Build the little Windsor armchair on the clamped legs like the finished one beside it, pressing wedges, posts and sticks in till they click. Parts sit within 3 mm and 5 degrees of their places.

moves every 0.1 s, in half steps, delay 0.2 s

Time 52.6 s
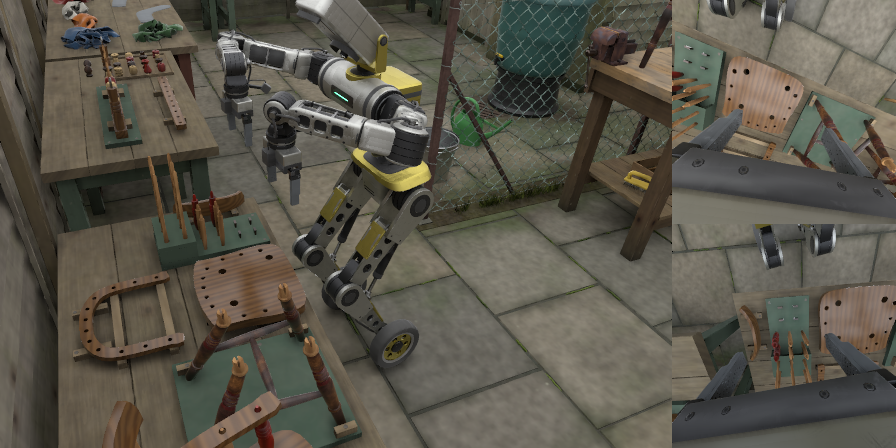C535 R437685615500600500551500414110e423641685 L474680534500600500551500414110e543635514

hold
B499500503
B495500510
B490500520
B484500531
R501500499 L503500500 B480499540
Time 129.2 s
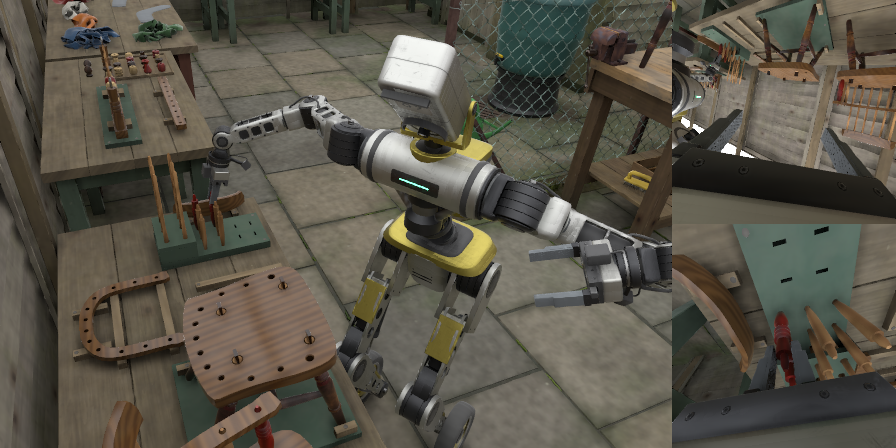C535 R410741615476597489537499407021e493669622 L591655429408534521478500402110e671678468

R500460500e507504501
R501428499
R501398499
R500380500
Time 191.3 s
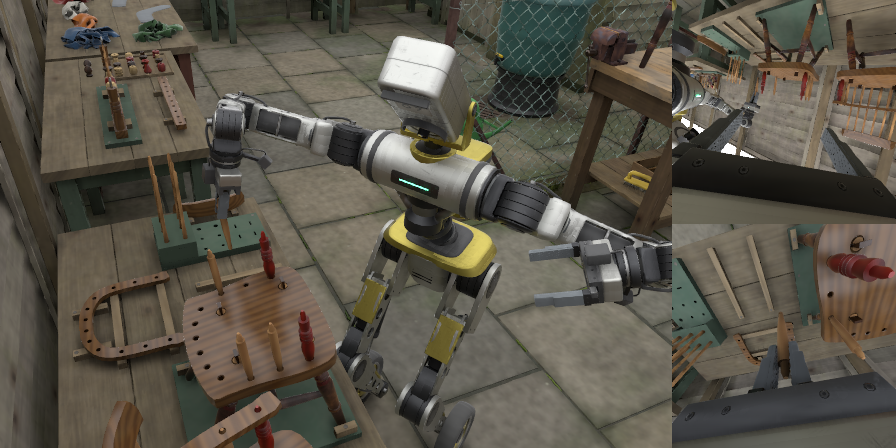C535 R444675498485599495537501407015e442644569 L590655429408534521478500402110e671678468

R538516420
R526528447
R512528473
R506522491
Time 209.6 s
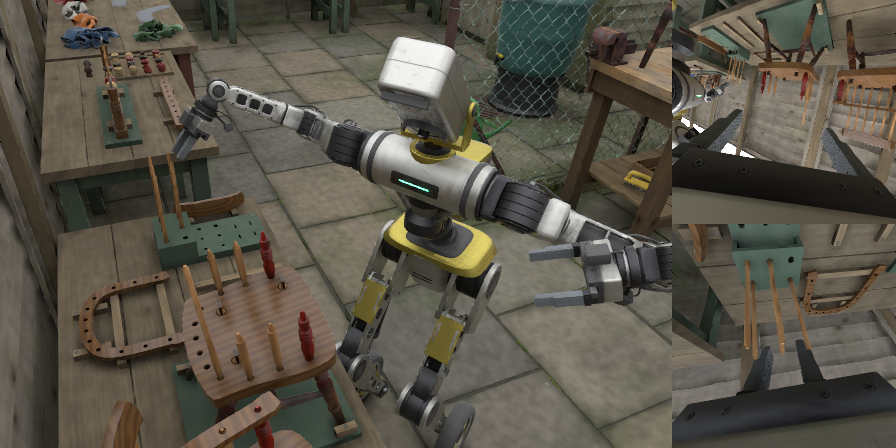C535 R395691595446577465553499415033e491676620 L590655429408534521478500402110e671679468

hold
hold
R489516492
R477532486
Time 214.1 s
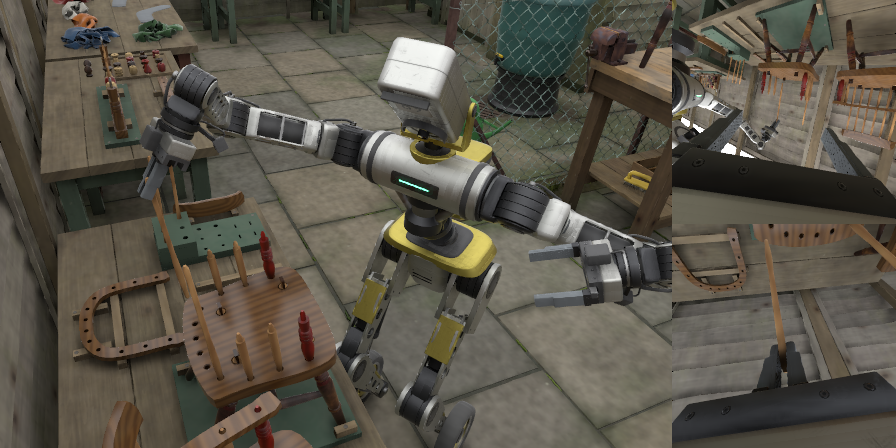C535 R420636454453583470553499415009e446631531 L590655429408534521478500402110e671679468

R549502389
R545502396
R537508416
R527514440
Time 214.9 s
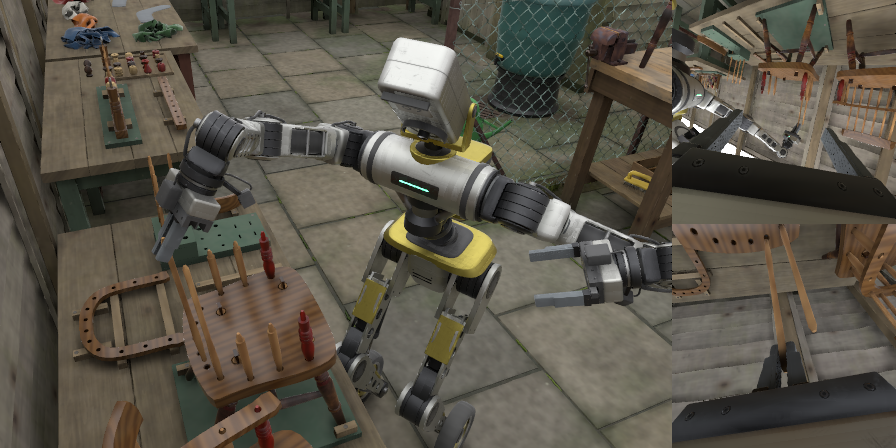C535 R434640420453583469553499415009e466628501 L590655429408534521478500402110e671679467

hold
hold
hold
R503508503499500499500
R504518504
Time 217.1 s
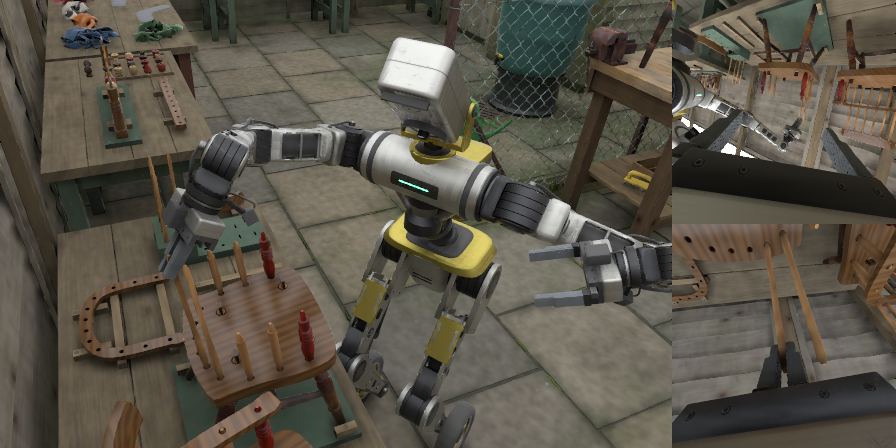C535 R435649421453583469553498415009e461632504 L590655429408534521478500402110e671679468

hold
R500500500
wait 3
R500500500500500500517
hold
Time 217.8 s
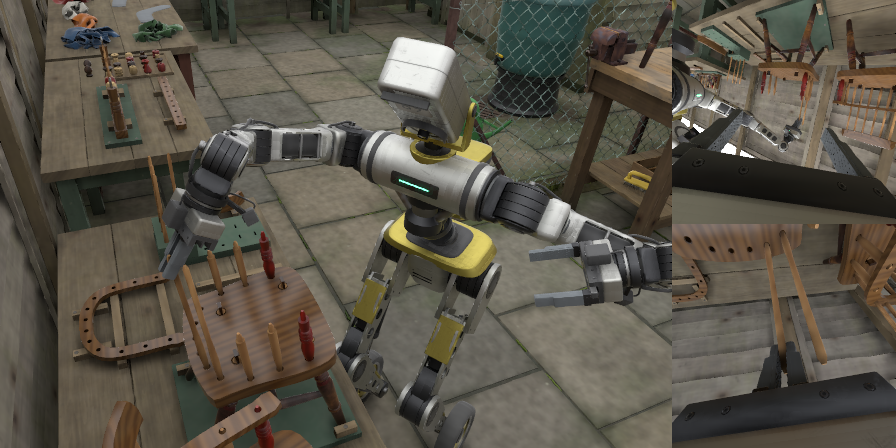C535 R435649421454583469553498415009e461632504 L590655429408534521478500402110e671679468

hold
R509484506
R521456515
R527438535
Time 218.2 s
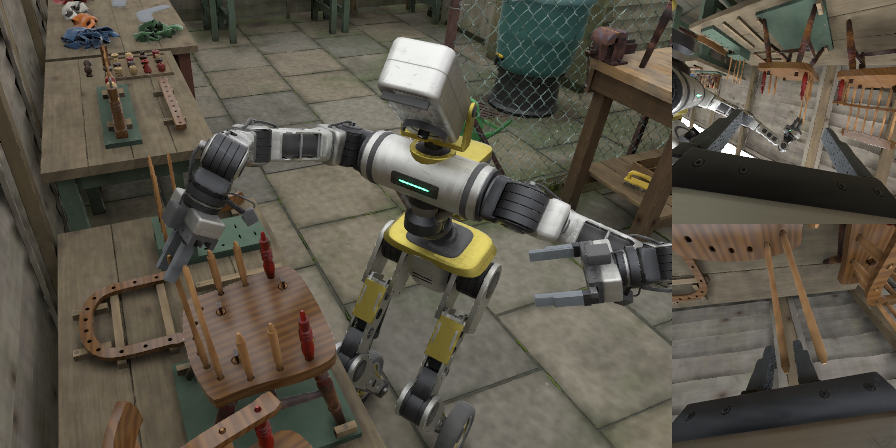C535 R435649421454583469553498415026e461632504 L590655429408534521478500402110e671679468

R523436556500502500500
R501454582
R478476606499504501500e441496587
R462490622e437496611
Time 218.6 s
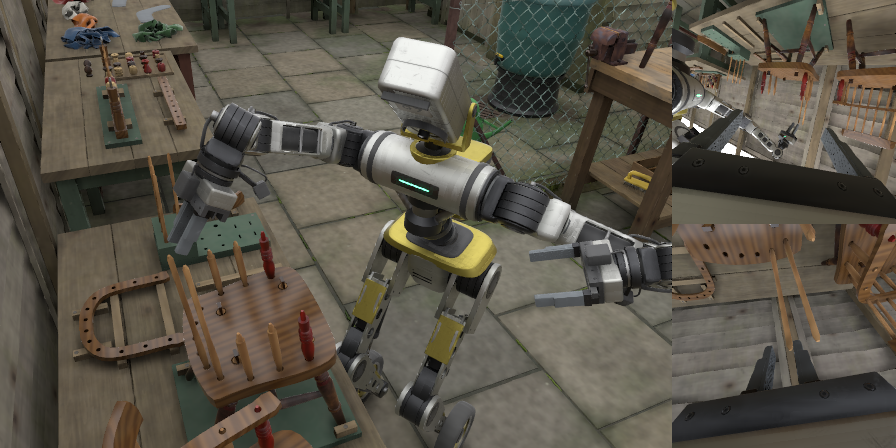C535 R441636430453583469553498415026e458627512 L591655429408534521478500402110e671679468

R460496628501504501500e448492622
R460498628e459498622
R458500627500504500500e471504622
R458506627500504500500e479516619
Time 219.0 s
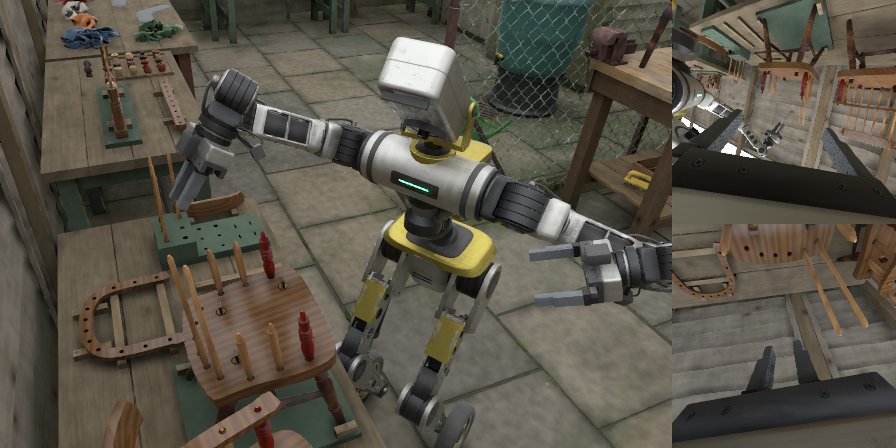C535 R434633457451581469550498414026e446626538 L590655429408534521478500402110e671678468

R460512625501504501500e485532611
R459522622e490546608
R461532621501504501504e499554608
R462540619
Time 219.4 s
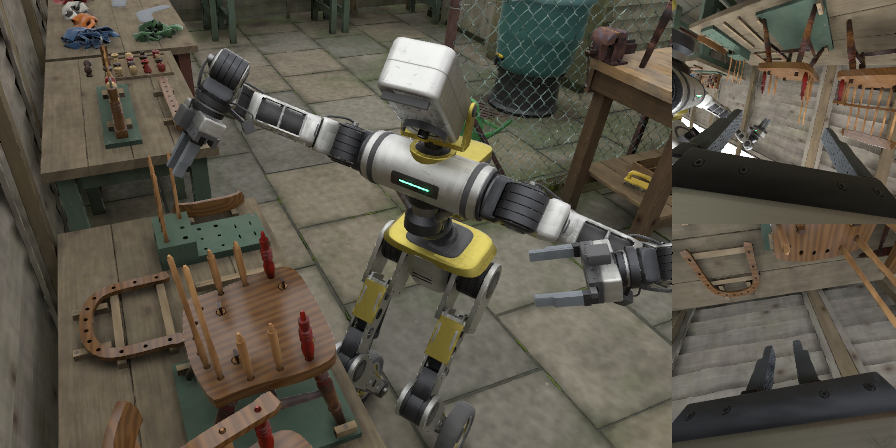C535 R425635485449581470548498412026e444632563 L591655429408534521478500402110e671679468

R462546617499504501500
R462550614499504501500
R462552614501504501503
R462552614501504501500
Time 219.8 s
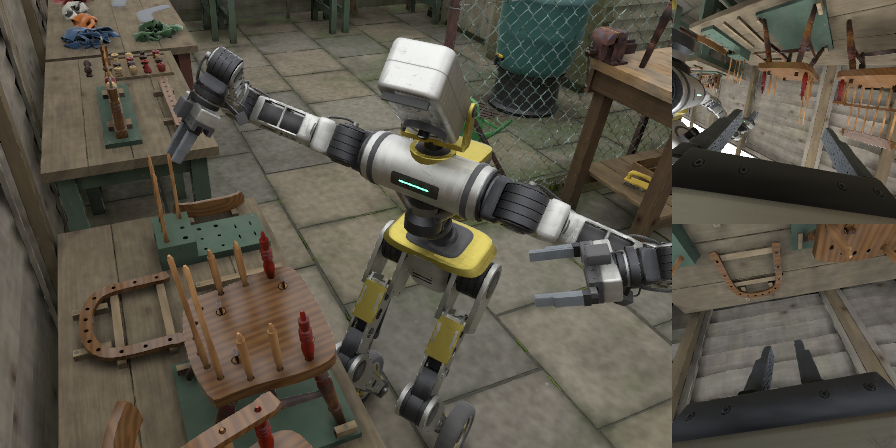C535 R418644512447580471546498411030e448647586 L591655429408534521478500402110e671679467

R462550614501504501500
R464550615500504503500
R464550615500504503500e566564561
R464550615e563560547
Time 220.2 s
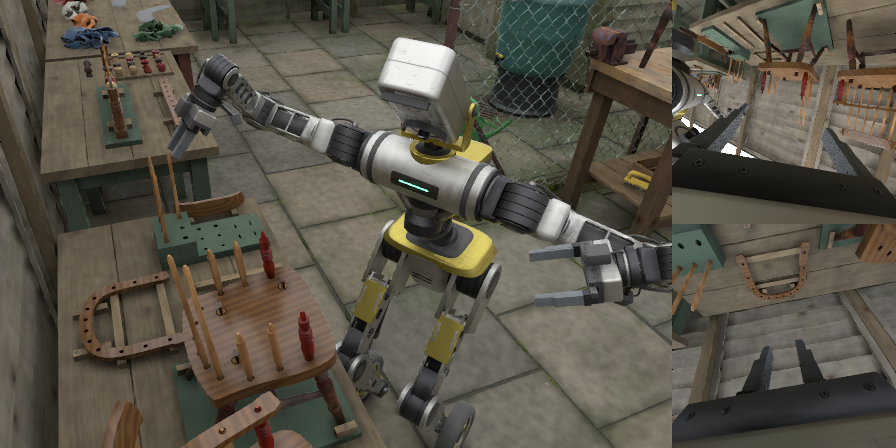C535 R410656537445579473544499410033e461662604 L590655429408534521478500402110e671679467

R462552614500504500500e561554537
R464552615500504503500e560548530
R464550615500504503500
R464550615501504501500
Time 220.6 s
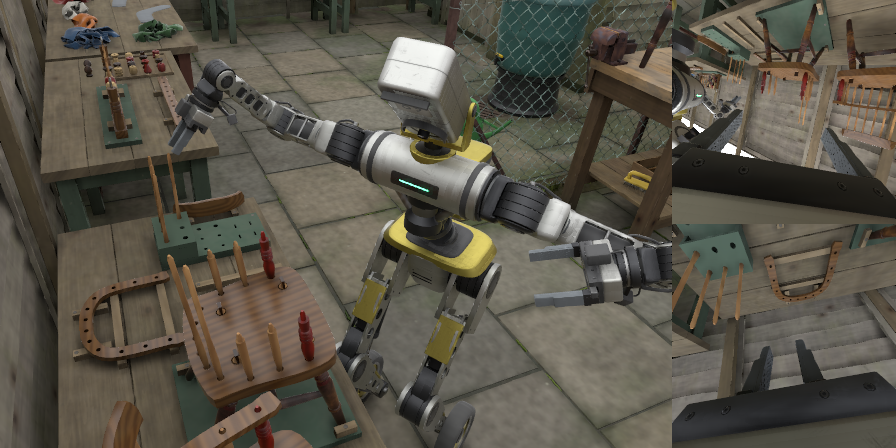C535 R403667563444578473542499409033e475674613 L591655429408534521478500402110e671678468

R462550614500504503500
R464550612500504503500e527522507
R466548607500504503500e516518501
R472546587e508512500
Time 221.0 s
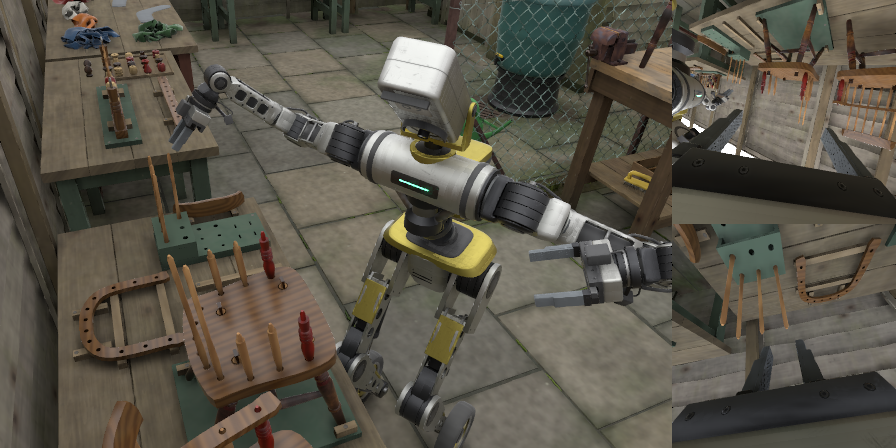C535 R395678588442577475539499408033e484679616 L591655429408534521478500402110e671679468

R478544563501502501500
R486538537
R495526517
R499516504
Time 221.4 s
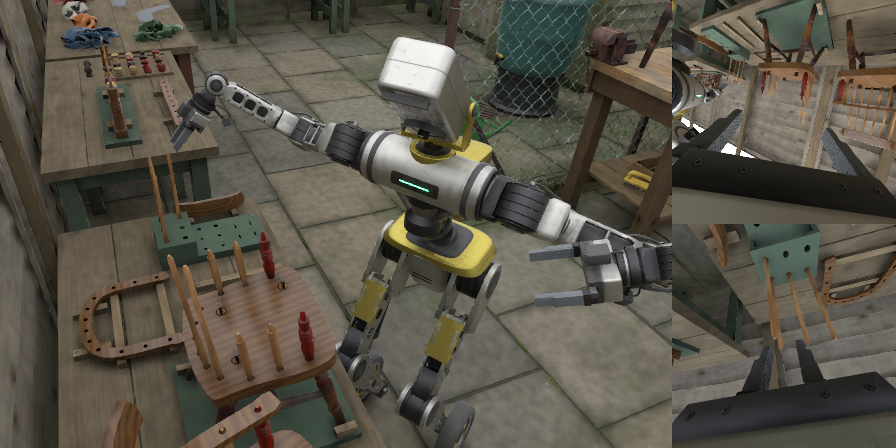C535 R390689606441577476538500407033e486682616 L590655429408534521478500402110e671679468

R500510500
hold
hold
R497502497
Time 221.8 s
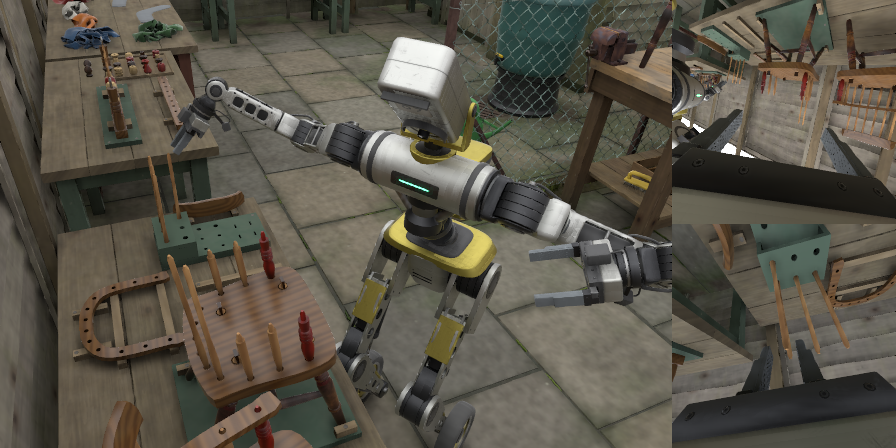C535 R390692607440577476538500407033e487683616 L590655429408534521478500402110e671679468

R487516493
R477530489
R473536488499502499500
R474532486
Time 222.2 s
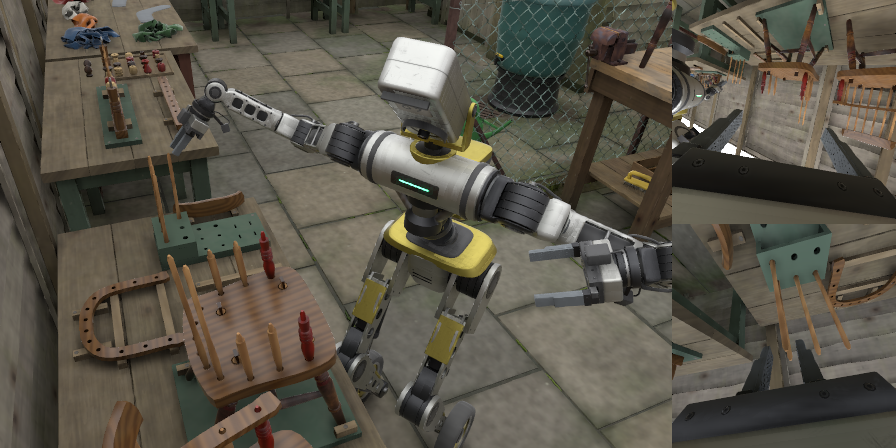C535 R388695606440577476538500407033e485683615 L591655429408534521478500402110e671679468

R480524489
R489516495
R494508497
R496502499
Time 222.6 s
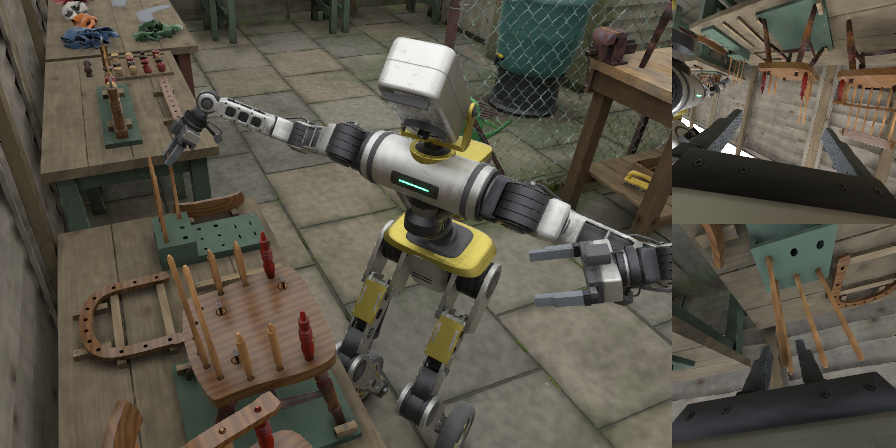C535 R383701604441577476537499407033e483683614 L590655429408534521478500402110e671679468

hold
hold
R500500500500500500467
hold
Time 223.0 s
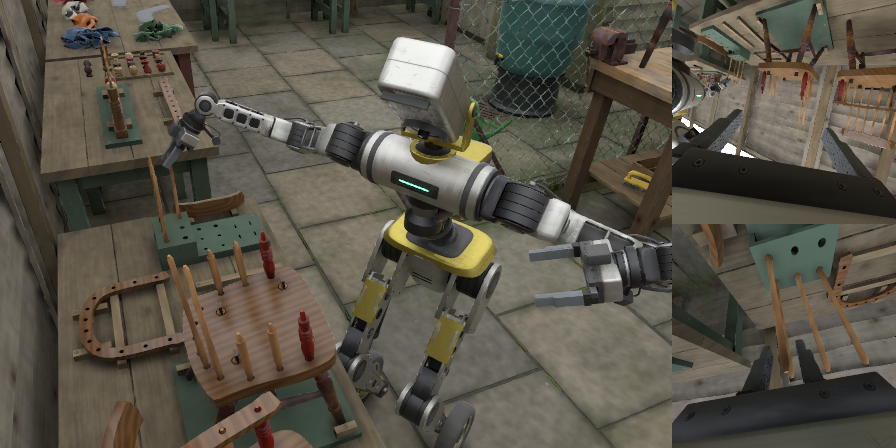C535 R382701603441577476537499407033e483683614 L590655429408534521478500402110e671679468

hold
hold
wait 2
R501472499e491496497
R501438499
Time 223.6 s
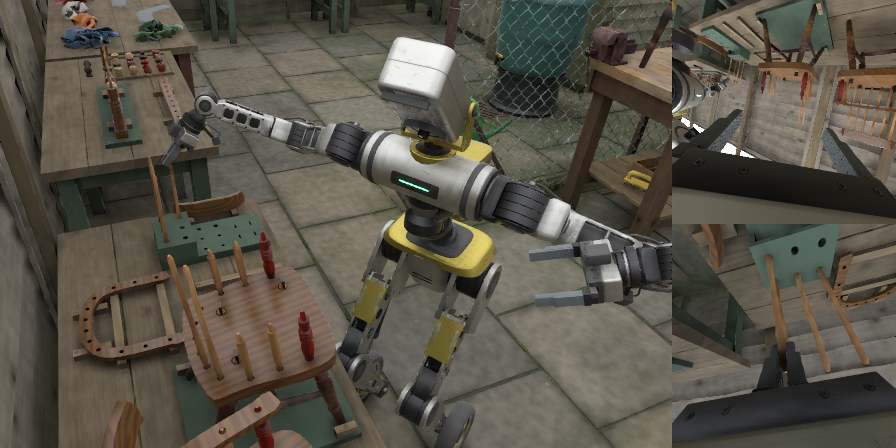C535 R382701603441577476537499407009e483683614 L591655429408534521478500402110e671679468

R500406500
R500386497
R505380477e462456491
R511390452e462464485
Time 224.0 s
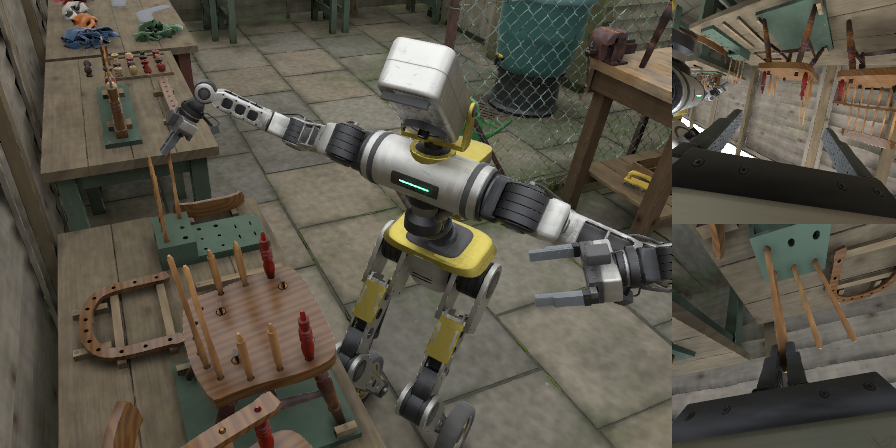C535 R382686604441577476537499407009e477676614 L590655429408534521478500402110e671679468

R519418421501498499500e469470486
R525446394e474480486
R526462381501500499500
R526466378501500496500
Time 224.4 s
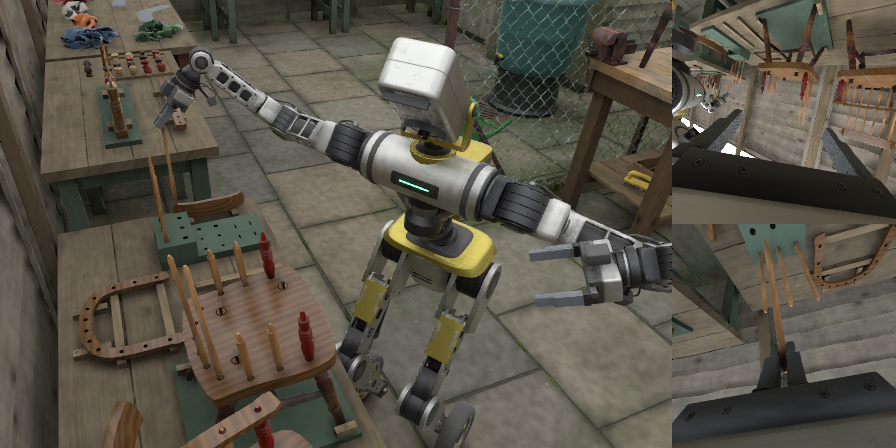C535 R385665590441577476538500407009e470669611 L591655429408534521478500402110e671679468

R528468377
R528468377500500497500
R529468378500500497500
R529468378
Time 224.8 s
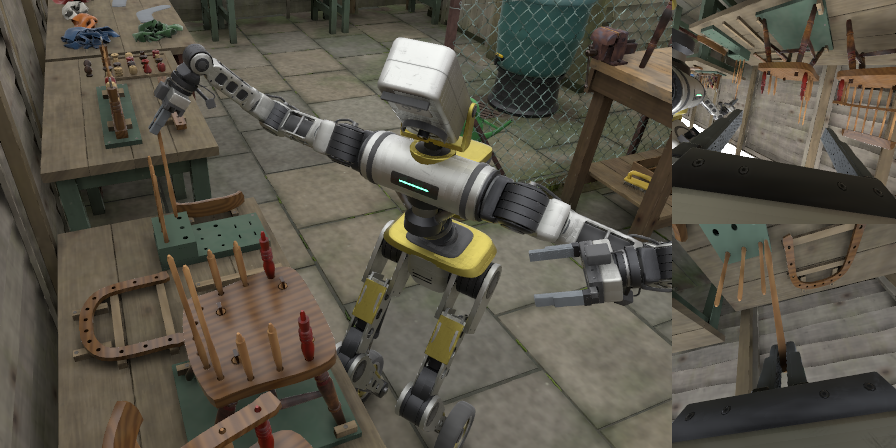C535 R390657563443579477537500407009e462662605 L590655429408534521478500402110e671679468

R528468377500498497500
R528468377501498496500
R526466378
R528466379501500499500e463444417
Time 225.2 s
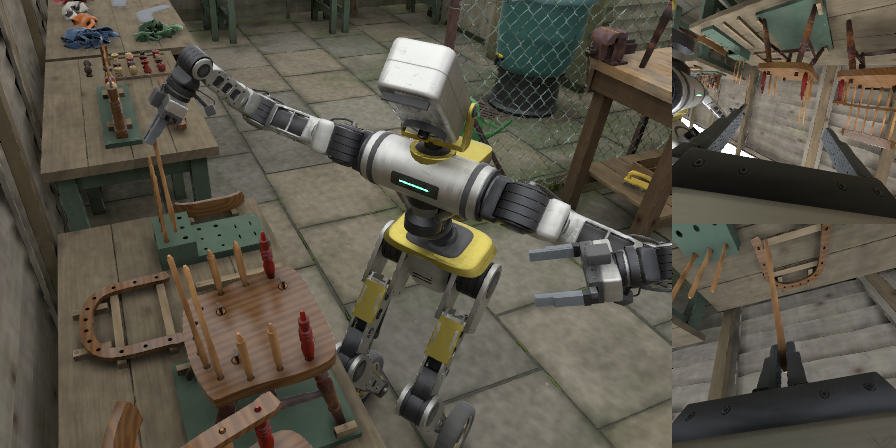C535 R396650535445580478538500407009e451652593 L590655429408534521478500402110e671679468

R528466379500500497500
R529466378500500497500
R531472376
R532472378501500499500
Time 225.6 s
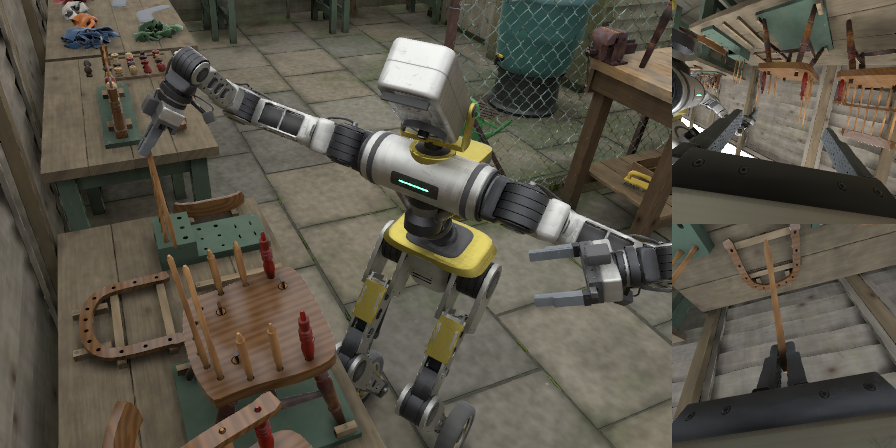C535 R402642508447582478537500407009e444640573 L591655429408534521478500402110e671679468

R536478379
R541486378e511462399
R546492378e520464399
R549496380e527470398
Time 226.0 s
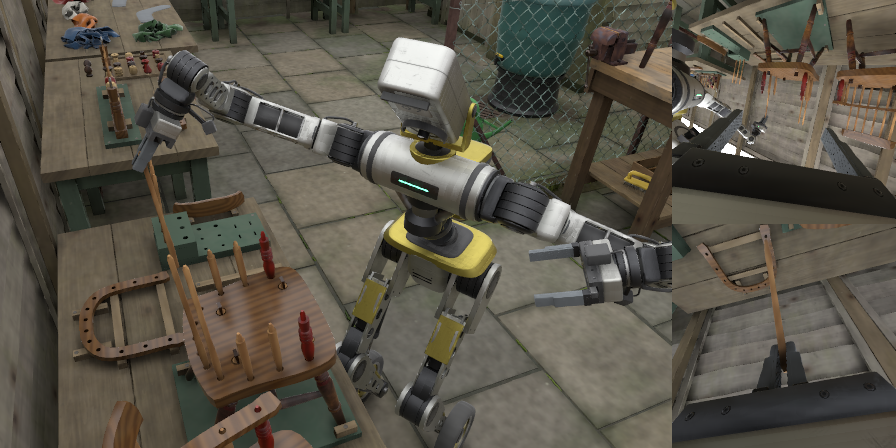C535 R409637481448583480537500407009e443630549 L590655429408534521478500402110e671679468

R551502382e535476395
R551502382499500499500
R551502385
R548504393
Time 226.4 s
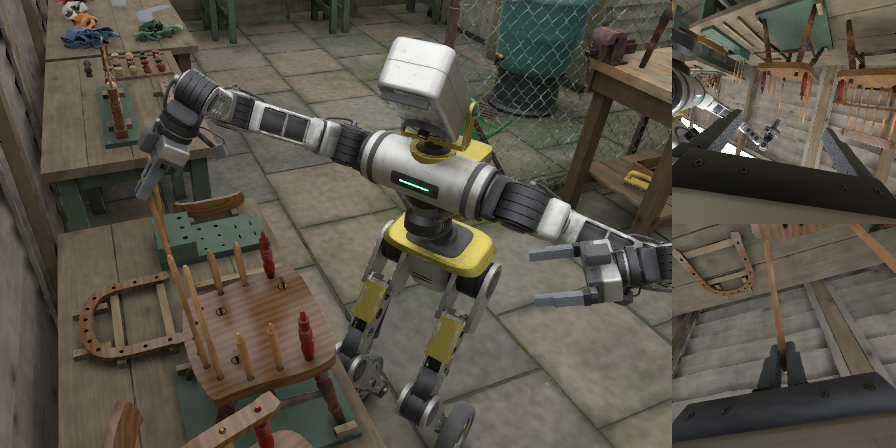C535 R419637454448583480537500407009e451625525 L590655429408534521478500402110e671679468

R540508416
R529514439
R516518466
R507518487
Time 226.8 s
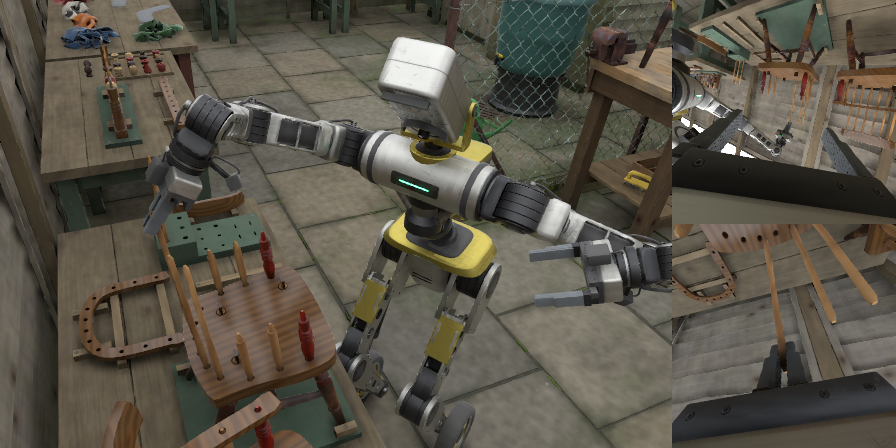C535 R428638433448583479537500407009e462624507 L591655429408534521478500402110e671679468

R501510499
R500506500
hold
hold
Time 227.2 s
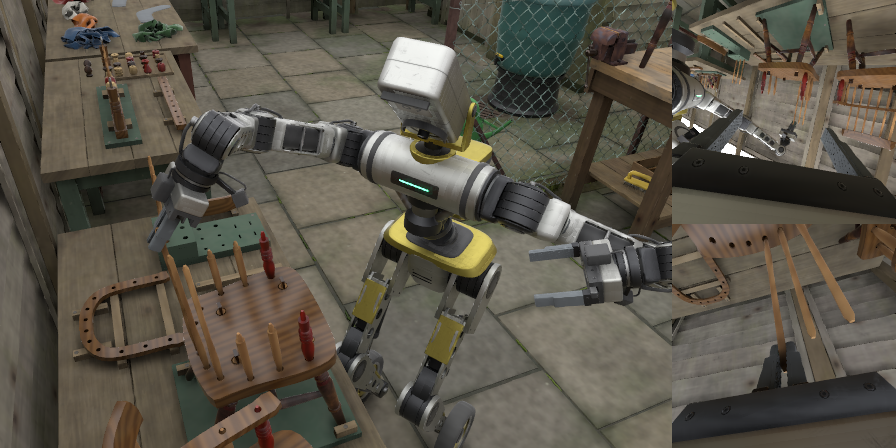C535 R429641429448583479537500407009e462626506 L590655429408534521478500402110e671679468

hold
R500510503500498500500
R501518504501498499500
R501526504
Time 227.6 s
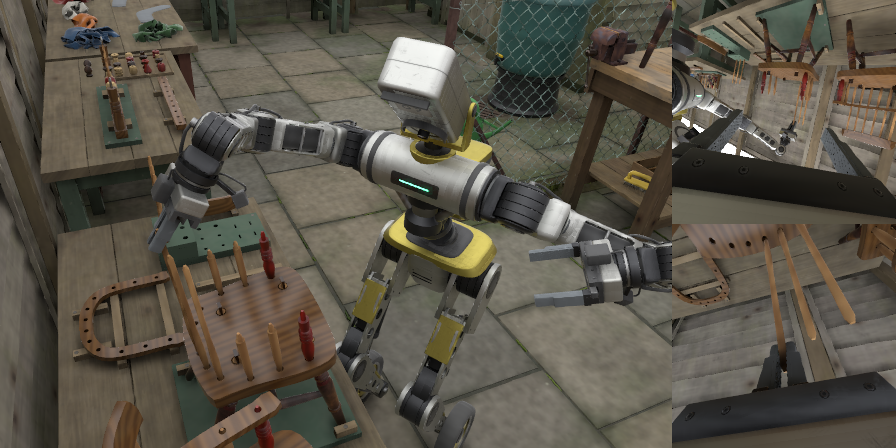C535 R429642430448583479538500407009e461626507 L591655429408534521478500402110e671679468

R504528501e487506510
R503526500
R501524501
R503526503
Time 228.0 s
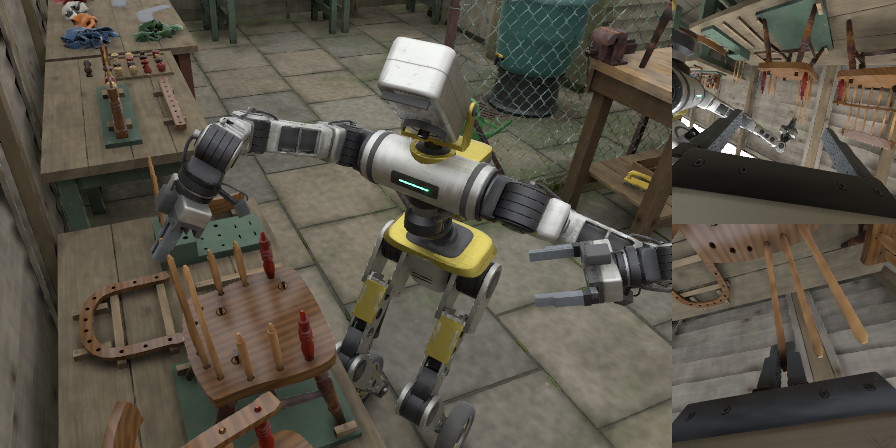C535 R430648430449583479538500407009e459628509 L591655429408534521478500402110e671678468

R501528501
R503532500
hold
R500516500
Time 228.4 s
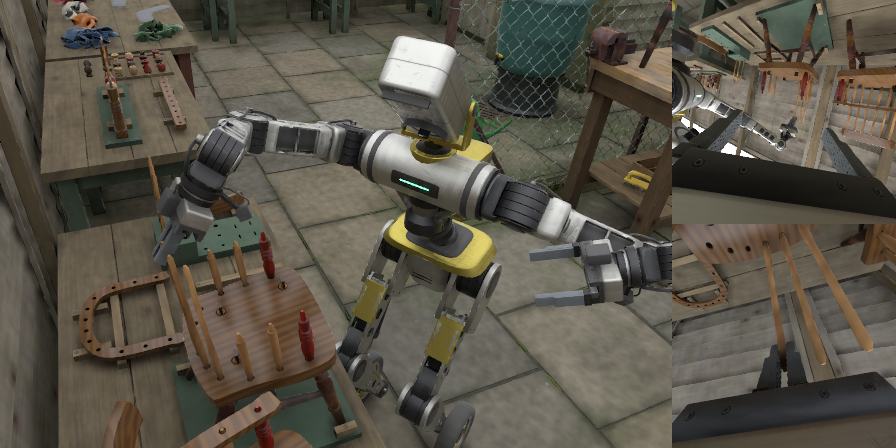C535 R430649430447582478538499407009e457629510 L591655429408534521478500402110e671678468

R500498500
R500492500
hold
hold
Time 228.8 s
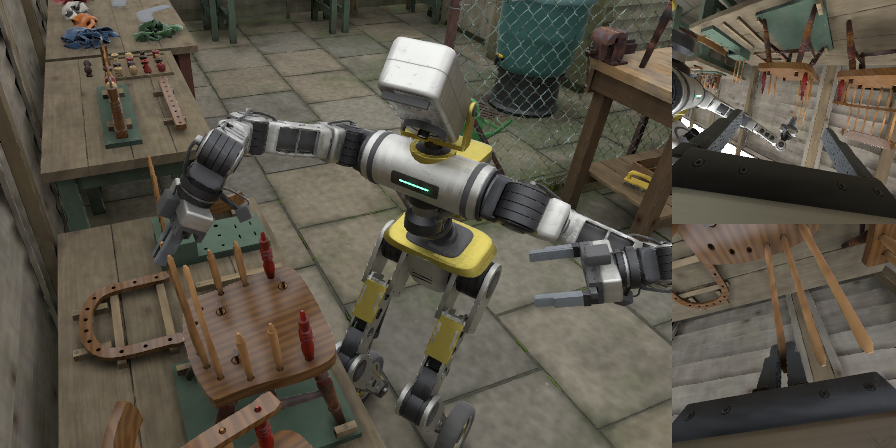C535 R430649430449583479538500407009e458629509 L590655429408534521478500402110e671679468

hold
R500500500
hold
hold
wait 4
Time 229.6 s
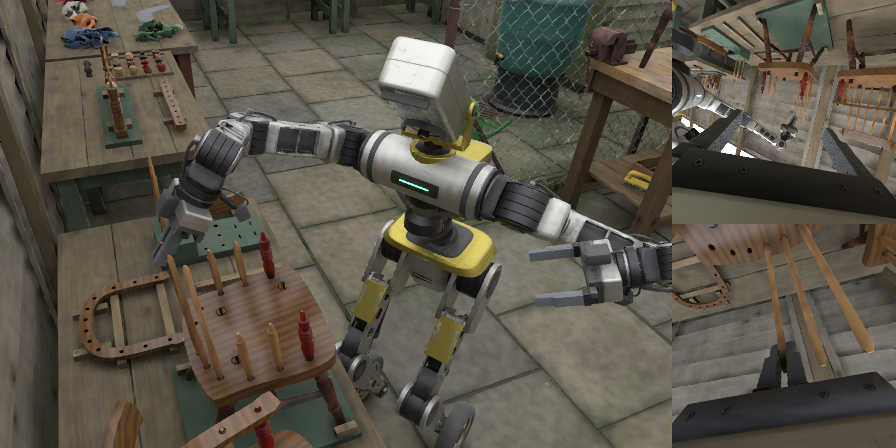C535 R430649430449583479538500407009e458629509 L590655429408534521478500402110e671678468

hold
R500500500500500500517
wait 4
R510484504
R523458511
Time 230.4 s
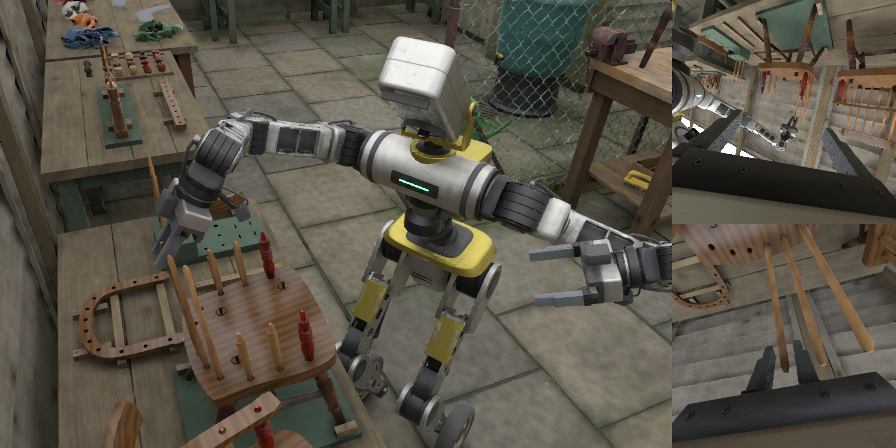C535 R430649430449583479538500407026e458629509 L590655429408534521478500402110e671678468

R530438526
R529434545
R510452576499500501500
R485476605e448488594
